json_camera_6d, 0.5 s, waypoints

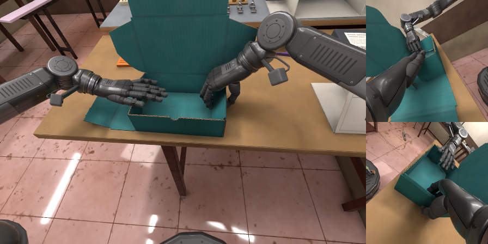R 108 -52 515, 9 59 80, -99 0 11, 31, tips 15 27 124, 21 73 125, 4 72 125, -12 69 122, -28 71 109. L -136 -25 542, 48 66 58, -88 31 37, 28, tips 51 -105 74, 27 -144 97, 4 -154 102, -18 -145 98, -41 -128 75. Base. Head 21 41. Camera 1202, -8 -59 -80
{"right": {"position": [0.108, -0.052, 0.515], "rotation": [-0.063, 0.809, -0.584, -0.994, 0.000, 0.107], "gripper": 0.031, "thumb": [0.015, 0.027, 0.124], "index": [0.021, 0.073, 0.125], "middle": [0.004, 0.072, 0.125], "ring": [-0.012, 0.069, 0.122], "little": [-0.028, 0.071, 0.109]}, "left": {"position": [-0.136, -0.025, 0.542], "rotation": [-0.064, 0.688, -0.723, -0.877, 0.306, 0.369], "gripper": 0.028, "thumb": [0.051, -0.105, 0.074], "index": [0.027, -0.144, 0.097], "middle": [0.004, -0.154, 0.102], "ring": [-0.018, -0.145, 0.098], "little": [-0.041, -0.128, 0.075]}, "base": [0.000, 0.000, 0.000], "head": [0.368, 0.716]}

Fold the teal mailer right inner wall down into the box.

{"right": {"position": [0.111, -0.052, 0.516], "rotation": [-0.064, 0.809, -0.584, -0.994, -0.001, 0.107], "gripper": 0.009, "thumb": [0.016, 0.038, 0.121], "index": [0.021, 0.063, 0.124], "middle": [0.004, 0.066, 0.124], "ring": [-0.012, 0.065, 0.121], "little": [-0.028, 0.066, 0.109]}, "left": {"position": [-0.136, -0.023, 0.545], "rotation": [-0.064, 0.686, -0.725, -0.880, 0.304, 0.365], "gripper": 0.029, "thumb": [0.053, -0.104, 0.075], "index": [0.027, -0.143, 0.097], "middle": [0.004, -0.153, 0.102], "ring": [-0.018, -0.145, 0.098], "little": [-0.040, -0.125, 0.080]}, "base": [0.000, 0.000, 0.000], "head": [0.365, 0.717]}
